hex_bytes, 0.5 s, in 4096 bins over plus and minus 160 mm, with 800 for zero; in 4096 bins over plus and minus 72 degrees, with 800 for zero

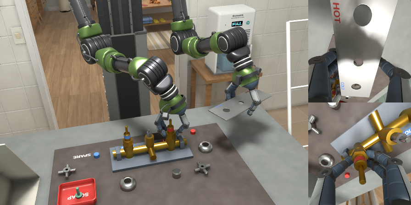R 35 603 802, -5 100 2, -96 -6 27, 20, tips 0 -20 144, 12 21 146, -12 14 145. L 283 540 852, 0 100 1, 59 1 -81, 56, tips 0 38 145, 12 -35 146, -12 -35 146. Base. Camera 693, -2 51 86, 100 4 0

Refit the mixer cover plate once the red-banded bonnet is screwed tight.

7A77E98197F97F67D7D038006898A48009218698008BE8467F9803801800800800ACF8008008008008008008008008008017FF7FF
